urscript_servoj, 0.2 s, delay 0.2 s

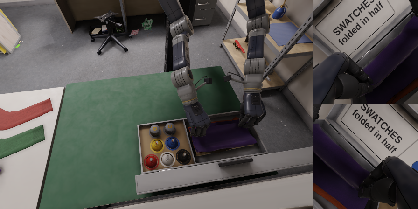R joints -36 44 58 58 -1 -40 -44, 685 -79 49, 28 9 -96, 92 28 29, 0, tips 14 40 126, 19 53 126, 3 51 127, -13 47 122, -28 49 109. L joints 23 41 -61 63 11 -35 29, 676 104 48, 30 -6 -95, -94 19 -30, 0, tips 14 -42 126, 21 -51 126, 5 -51 127, -13 -47 121, -28 -49 109. Torso joints 597. Base. Camera 902 -284 638, -53 6 -84, 13 99 -1
servoj([-0.6241, 0.7592, 1.0053, 1.0063, -0.0160, -0.6992, -0.7727]) # right
rq_move(255) # right
set_thumb([0.014, 0.040, 0.126]) # right
set_index([0.019, 0.053, 0.126]) # right
set_middle([0.003, 0.051, 0.127]) # right
set_ring([-0.013, 0.047, 0.122]) # right
set_little([-0.028, 0.049, 0.109]) # right
servoj([0.4042, 0.7172, -1.0573, 1.0929, 0.1981, -0.6162, 0.5101]) # left
rq_move(255) # left
set_thumb([0.014, -0.042, 0.126]) # left
set_index([0.021, -0.051, 0.126]) # left
set_middle([0.005, -0.051, 0.127]) # left
set_ring([-0.013, -0.047, 0.121]) # left
set_little([-0.028, -0.049, 0.109]) # left
set_torso([0.597])
set_base([0.000, 0.000, 0.0000])

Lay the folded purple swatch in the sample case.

servoj([-0.6311, 0.7509, 1.0057, 1.0141, -0.0210, -0.6979, -0.7694]) # right
set_thumb([0.018, 0.070, 0.114]) # right
set_index([0.019, 0.034, 0.119]) # right
set_middle([0.005, 0.042, 0.121]) # right
servoj([0.4084, 0.7142, -1.0596, 1.0955, 0.2103, -0.6241, 0.5022]) # left
set_thumb([0.018, -0.070, 0.114]) # left
set_index([0.019, -0.035, 0.119]) # left
set_middle([0.005, -0.040, 0.122]) # left
set_base([0.000, 0.000, -0.0001])
